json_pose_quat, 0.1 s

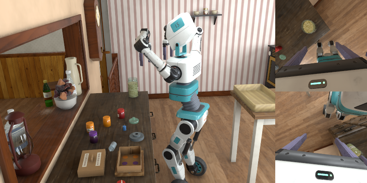R 294 -229 295, 0 0 -100, 0 100 0, 128. L 368 60 301, 0 0 -100, 0 -100 0, 128. Base. Camera -734 1918 837, 51 -79 -35, -85 -53 -5
{"right": {"position": [0.294, -0.229, 0.295], "rotation": [0.000, -0.001, -1.000, 0.000], "gripper": 0.128}, "left": {"position": [0.368, 0.060, 0.301], "rotation": [0.001, 1.000, 0.000, 0.000], "gripper": 0.128}, "base": [0.000, 0.000, 0.000]}

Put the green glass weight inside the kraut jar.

{"left": {"position": [0.368, 0.059, 0.301], "rotation": [0.000, 1.000, 0.000, 0.000]}, "base": [0.000, 0.000, 0.117]}
